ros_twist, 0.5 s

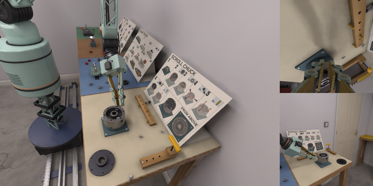R -156 -720 934, -66 -44 -61, 10 -85 51, 13. Base. Camera -640 -920 1419, 77 15 -62, 27 -96 9

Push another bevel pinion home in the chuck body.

twist: {linear: {x: -0.003, y: 0.001, z: 0.000}, angular: {x: 0.00, y: 0.00, z: 0.00}}
gripper: {position: 0.000}
cmd_vel: {linear: {x: 0.000, y: 0.000}, angular: {z: 0.000}}
